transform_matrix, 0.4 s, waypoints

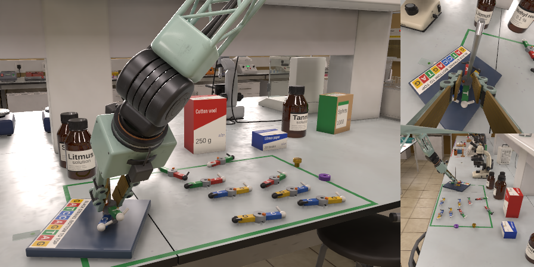R 960 -405 976, 11 -65 -75, -99 -16 0, 29. Base. Camera 1090 321 1296, -41 -88 -24, -91 42 1
matrix: 0.120 -0.987 0.106 0.960 -0.744 -0.160 -0.648 -0.405 0.657 -0.001 -0.754 0.976; gripper: 0.029
base: 0.000 0.000 0.000

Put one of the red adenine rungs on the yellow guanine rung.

matrix: 0.120 -0.987 0.106 0.960 -0.744 -0.160 -0.649 -0.405 0.658 -0.001 -0.753 0.974; gripper: 0.049
